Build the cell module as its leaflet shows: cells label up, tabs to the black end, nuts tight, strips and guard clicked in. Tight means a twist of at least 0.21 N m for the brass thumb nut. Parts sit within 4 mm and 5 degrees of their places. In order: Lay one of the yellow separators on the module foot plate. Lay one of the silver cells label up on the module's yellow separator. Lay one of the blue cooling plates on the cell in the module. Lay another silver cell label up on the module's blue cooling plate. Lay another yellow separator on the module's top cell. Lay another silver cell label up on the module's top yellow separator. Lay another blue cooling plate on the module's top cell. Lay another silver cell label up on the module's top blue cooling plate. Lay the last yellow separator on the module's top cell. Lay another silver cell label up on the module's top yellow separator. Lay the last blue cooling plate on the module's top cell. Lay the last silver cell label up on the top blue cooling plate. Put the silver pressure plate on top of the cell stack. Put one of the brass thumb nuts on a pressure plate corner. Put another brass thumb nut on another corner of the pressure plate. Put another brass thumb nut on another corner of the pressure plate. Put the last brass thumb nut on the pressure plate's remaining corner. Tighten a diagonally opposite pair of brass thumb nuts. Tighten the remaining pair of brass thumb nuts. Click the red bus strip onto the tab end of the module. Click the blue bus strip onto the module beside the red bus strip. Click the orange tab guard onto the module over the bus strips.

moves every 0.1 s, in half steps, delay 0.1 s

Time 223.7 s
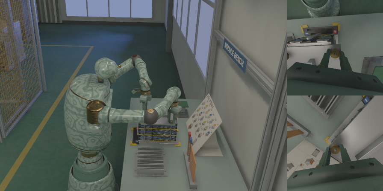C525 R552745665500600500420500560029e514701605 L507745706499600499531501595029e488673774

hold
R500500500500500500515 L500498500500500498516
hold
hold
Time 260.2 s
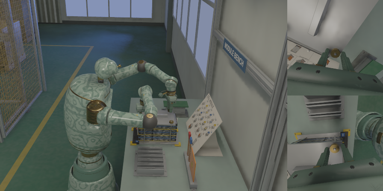C525 R507744666500600500407500463038e513701595 L552745706500600500451500587038e500678755

R500500498500384500500 L500500500500382500500
R500500500500384500500 L500498500500384500500
R498498500500384500500 L498498500498384498500
R498498500500384500500e498476498 L498500502498384498500
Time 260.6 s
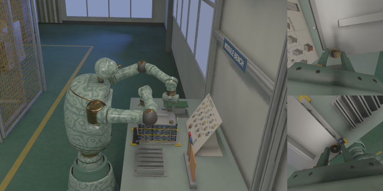C525 R507745666501600500471500404038e512694594 L552745706500600500401500517038e500679756

R500498500500384500500 L498500502500384500500
R500498500500392500500 L498498500500392502500
R500498498500432500500 L498498498500432500500
R498498500
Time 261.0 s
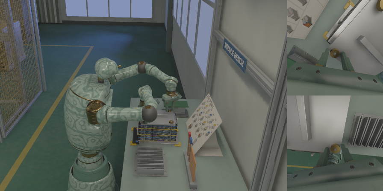C525 R507745666501600500543500409038e512689594 L552745706500600500416500446038e501680756

L500498500500496500500
L500498500500500500500
hold
hold
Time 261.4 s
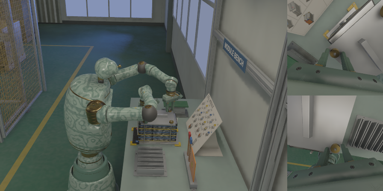C525 R507745666501600500543500410038e512689594 L552745706500600500416500445038e501680756

R498500500
R500502500 L500500502
hold
hold
hold
